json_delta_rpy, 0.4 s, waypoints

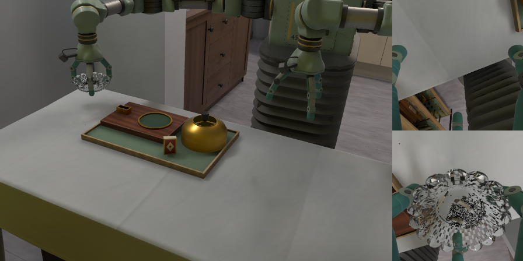R 431 -654 835, -1 0 -100, -84 -54 1, 101, tips 0 -61 146, 50 31 145, -49 28 146. L 454 34 929, -1 0 -100, 0 -100 0, 142, tips 0 82 147, 71 -41 147, -71 -41 147. Base. Camera 1513 135 1408, -81 -31 -49, -37 93 4

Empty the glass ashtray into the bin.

{"right": {"position": {"x": -3.2, "y": -0.4, "z": 3.0}, "rotation": {"roll": 0.0, "pitch": -0.3, "yaw": 0.0}, "grip": 0.61, "thumb": {"thumb_x": 0.0, "thumb_y": 24.8, "thumb_z": -0.9}, "index": {"index_x": -32.7, "index_y": -20.8, "index_z": -4.6}, "middle": {"middle_x": 32.9, "middle_y": -19.3, "middle_z": -6.0}}, "left": {"position": {"x": -3.6, "y": 0.0, "z": 1.9}, "rotation": {"roll": 0.0, "pitch": -0.2, "yaw": 0.0}}, "base": {"forward": -103.6, "left": -12.9, "turn_left": -7.1}}
